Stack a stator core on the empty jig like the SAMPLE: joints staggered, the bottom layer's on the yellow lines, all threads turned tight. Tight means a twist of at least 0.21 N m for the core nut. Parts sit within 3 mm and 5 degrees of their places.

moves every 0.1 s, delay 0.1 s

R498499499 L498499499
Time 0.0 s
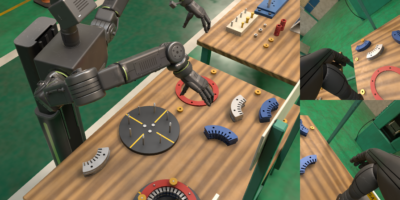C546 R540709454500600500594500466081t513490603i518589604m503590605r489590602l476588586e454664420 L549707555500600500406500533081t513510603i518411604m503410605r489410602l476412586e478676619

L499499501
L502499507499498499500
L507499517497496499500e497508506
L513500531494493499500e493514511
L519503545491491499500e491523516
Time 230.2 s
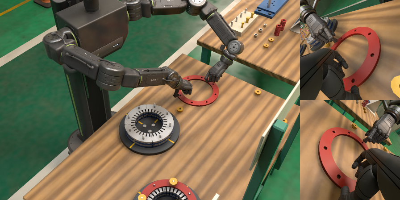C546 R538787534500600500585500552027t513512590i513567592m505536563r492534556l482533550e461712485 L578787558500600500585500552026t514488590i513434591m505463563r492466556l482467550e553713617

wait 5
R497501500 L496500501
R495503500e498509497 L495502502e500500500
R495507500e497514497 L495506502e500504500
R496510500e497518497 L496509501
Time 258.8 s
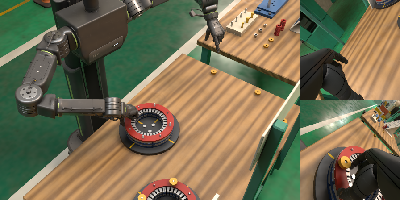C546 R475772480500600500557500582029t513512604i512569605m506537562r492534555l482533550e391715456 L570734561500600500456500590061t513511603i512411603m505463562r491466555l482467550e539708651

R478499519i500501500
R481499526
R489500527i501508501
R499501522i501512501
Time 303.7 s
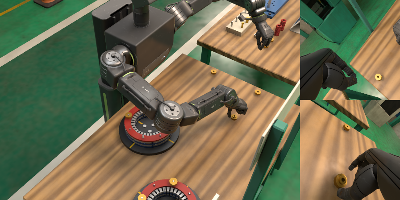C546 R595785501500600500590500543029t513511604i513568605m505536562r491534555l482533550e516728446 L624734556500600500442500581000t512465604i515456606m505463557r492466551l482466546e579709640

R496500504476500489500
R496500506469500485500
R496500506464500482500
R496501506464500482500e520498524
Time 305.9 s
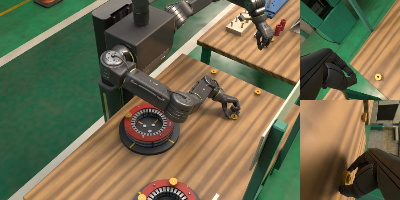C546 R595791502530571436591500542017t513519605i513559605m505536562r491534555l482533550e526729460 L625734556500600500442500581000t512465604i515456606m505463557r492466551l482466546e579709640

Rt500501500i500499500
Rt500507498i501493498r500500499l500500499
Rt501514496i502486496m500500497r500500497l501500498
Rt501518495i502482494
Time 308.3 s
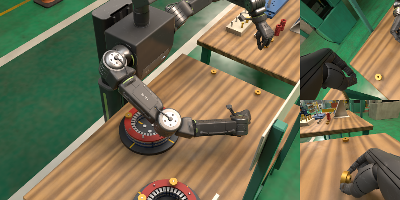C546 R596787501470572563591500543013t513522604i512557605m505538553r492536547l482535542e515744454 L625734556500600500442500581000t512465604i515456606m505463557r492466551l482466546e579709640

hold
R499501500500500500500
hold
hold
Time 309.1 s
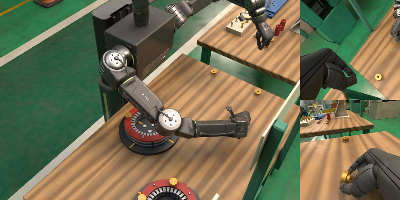C546 R596788501470571564591500543014t512521604i512557605m505538553r492536547l482535542e516745455 L625734556500600500442500581000t512465604i515456606m505463557r492466551l482466546e579709640

Rt500499500i500501500
Rt500499500i500502500
Rt500498500i500502500
Rt500495500i500505500m500499501r500499501l500499501
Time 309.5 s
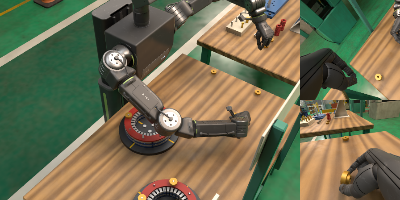C546 R596788501470571564591500542017t512519604i512559605m505538553r492536547l482535542e516745455 L624734556500600500442500581000t512465604i515456606m505463557r492466551l482466546e579709640

Rt500491500i500508500m500499505r500499504l501498502
Rm500498506r500499503l500499503
Rm500499506r500499506l501498504
Rm500500505l500499505
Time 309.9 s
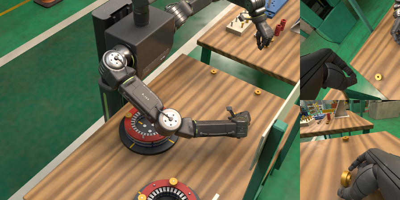C546 R596788501470571564591500542028t512511604i512567605m505536558r492534550l482534545e516745455 L624734556500600500442500581000t512465604i515456606m505463557r492466551l482466546e579709640

hold
Rr500500502
Rm500500501
Rl501500501
R498499500495500497500
R498498501488500494500
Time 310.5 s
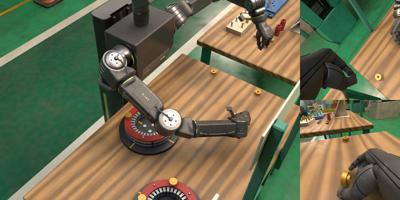C546 R596788501470571564591500542029t512510604i512568605m505537562r492534555l482533549e516745455 L625734556500600500442500581000t512465604i515456606m505463557r492466551l482466546e579709640

R497497503476500488500
R496496506465500483500e497463476
R494496508453500478500e503447478
R493496509445499474500e511440488
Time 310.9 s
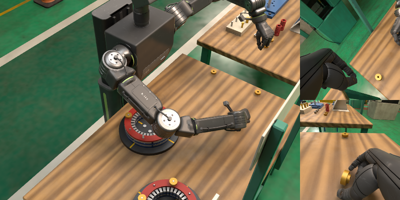C546 R596789501478586547591501542029t512510604i512568605m505537562r492534556l482533550e514740450 L625734556500600500442500581000t512465604i515456606m505463557r492466551l482466546e579709640

R492498511440498471500e519451504
R493499510439498470500
R496498510443499470500
R498498508450500472500
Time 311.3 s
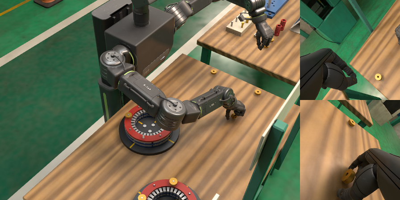C546 R594790502504599484590503543029t512510604i512568605m505537562r492534556l482533550e519724449 L624734556500600500442500581000t512465604i515456606m505463557r492466551l482466546e579709640

R499497507461500478500
R499498505472501484500
R499498503484501491500
hold
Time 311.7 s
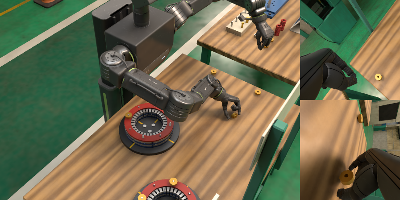C546 R595789502526578444590500543029t512510604i512568605m505537562r492534556l482533550e526725458 L625734556500600500442500581000t512465604i515456606m505463557r492466551l482466546e579709640

hold
hold
hold
Rt500505500i500495500
hold
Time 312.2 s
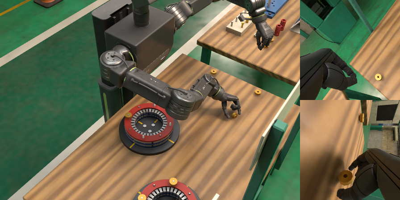C546 R595788503530571436591500542029t512510604i512568605m505537562r492534556l482533550e527725460 L624734556500600500442500581000t512465604i515456606m505463557r492466551l482466546e579709640

Rt500505500i500495500
Rt500504500i500495500
Rt500504500i500495500
Rt500504500i500494500
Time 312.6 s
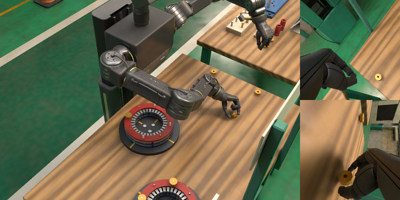C546 R595788503530571436591500542021t513516604i512562605m505536562r492534556l482533550e527725460 L625734556500600500442500581000t512465604i515456606m505463557r492466551l482466546e579709640

Rt500504500i500494500
Rt500504500i500494500
Rt500501500i500498500
Rt500507499i501492498m500500499r500500499l500500499
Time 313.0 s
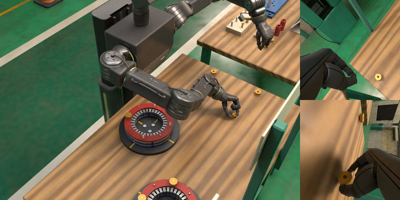C546 R595788503530571436591500542015t513519605i512557606m505536562r492534556l482533550e527725460 L625734556500600500442500581000t512465604i515456606m505463557r492466551l482466546e579709640

Rt501514496i502486495m500500497r500500497l500500498
Rt502518495i503482494
Ri503484494m500500497l501500498
R498497500t502519495i503482494m500500497r500500498l501500498
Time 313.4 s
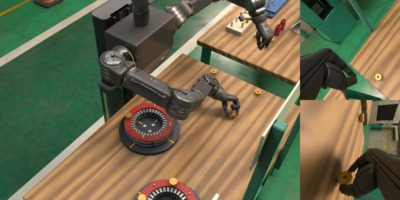C546 R595788503530571436591500542013t513520604i513555605m505537560r492534553l482533548e527725460 L625734556500600500442500581000t512465604i515456606m505463557r492466551l482466546e579709640

R498495500502500501500r500500498
R499493499505500503500m500500497r500500498l500500498e498493495
R500493498513500506500e494493489
R500492496522500510500m500500498r500500498l500500498e487492479
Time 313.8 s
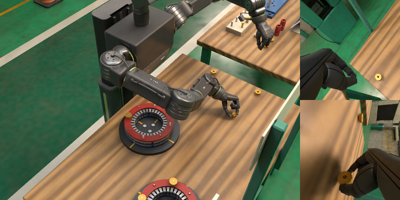C546 R595788503529573438591500542013t513520604i513555605m505537556r492534551l483533546e527724459 L625734556500600500442500581000t512465604i515456606m505463557r492466551l482466546e579709640

R501493494532500515500m500500498r500500498e482493473
R501493493540500519500
R502494493547500523500
R502495492552500525500m500501499r499501499l500501499
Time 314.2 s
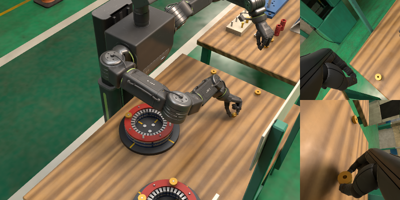C546 R595787502517591462591501542013t513520604i513555605m505537554r492533549l483533544e522722452 L624734556500600500442500581000t512465604i515456606m505463557r492466551l482466546e579709640

R504496492555501524500
R505498491555502523500
R505500492552502521500
R503504493546501519500t501519494r500501499l500501500
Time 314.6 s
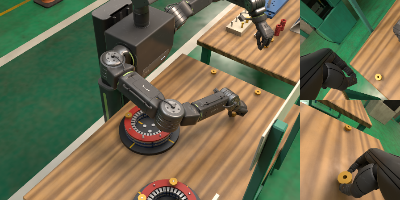C546 R595786502489598518590503543014t513520604i513555605m505538553r491534548l482534543e516727446 L624734556500600500442500581000t512465604i515456606m505463557r492466551l482466546e579709640

R501505495538500515500
R500506497528500511500
R499506499518500507500
R499507500
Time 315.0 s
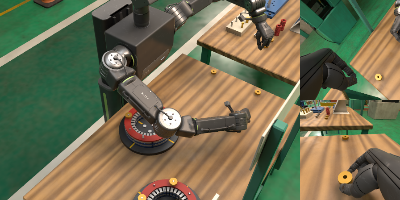C546 R596787501472576558591500542013t513521604i512555605m505538553r491535547l482535543e515742452 L625734556500600500442500581000t512465604i515456606m505463557r492466551l482466546e579709640

R498506500
R498505500
R498503500
hold
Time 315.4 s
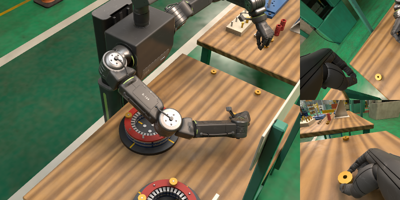C546 R596789501470571564591500542013t513521604i512555605m505538553r491535547l482535543e516745455 L625734556500600500442500581000t512465604i515456606m505463557r492466551l482466546e579709640

hold
hold
Rt501513497i502486496r500501499
Rt500505499i501495499r500501500
Rt500499500i500501500r500499500
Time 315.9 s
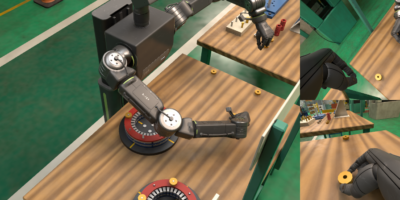C546 R596790501470571564591500542013t513521604i512555605m505538553r491535547l482535543e516745455 L625734556500600500442500581000t512465604i515456606m505463557r492466551l482466546e579709640

Rt500499500i500501500r500499500
Rt500499500i500502500
Rt500498500i500502500
Rt500495500i500506500m500500501r500500501l500500501
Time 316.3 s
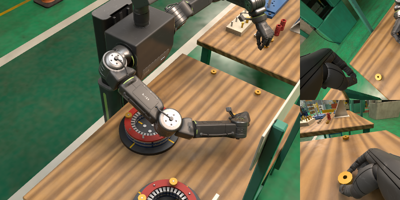C546 R596790501470571564591500542016t512519604i512558606m505538553r492535547l482535543e516745455 L625734556500600500442500581000t512465604i515456606m505463557r492466551l482466546e579709640

Rt500491500i500510500m500499505r500500503l500499503
Rt500494500m500500505r500499503
Rm500500505r500499505l501498503
Rm500500505l501498503
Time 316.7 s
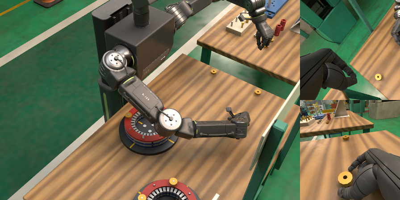C546 R596790501470571564591500542028t512511604i512567606m505537557r492534550l482534546e516745455 L625734556500600500442500581000t512465604i515456606m505463557r492466551l482466546e579709640

Rr500500503l501499502
Rr500500502
Rm500500501l500500501
Rr500500501
R499496500r500500501l500501501
R499494500
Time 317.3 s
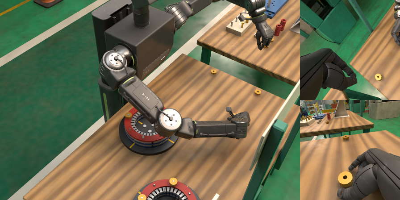C546 R596790501470571564591500542029t512511604i512568606m505537562r492534555l482532549e516745455 L625734556500600500442500581000t512465604i515456606m505463557r492466551l482466546e579709640

R498493500497500498500
R498495501493500496500
R497496502485500493500
R497497503478500490500
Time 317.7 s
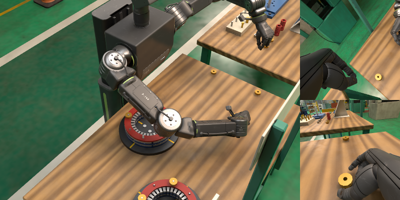C546 R596788501471573562591500542029t512511604i512568606m505537562r492534555l482533550e515744453 L625734556500600500442500581000t512465604i515456606m505463557r492466551l482466546e579709640

R497496504470500486500e499466482
R496496505465500483500e504455484
R496497505464500482500
R495497506466499483500
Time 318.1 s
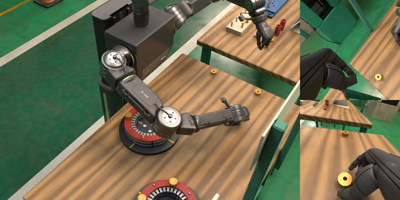C546 R596788501482591537591501542029t512511604i512568606m505537562r492534555l482533550e514735448 L625734556500600500442500581000t512465604i515456606m505463557r492466551l482466546e579709640

R496498505473499486500
R497497504480499490500
R498496502488500494500
R498494500
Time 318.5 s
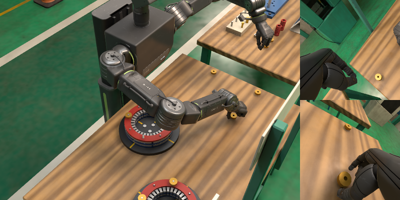C546 R595788502496600508591500543029t512511604i512568606m505537562r492534555l482533550e517723447 L624734556500600500442500581000t512465604i515456606m505463557r492466551l482466546e579709640

R499489500
R499484499
R499483500
R498486500
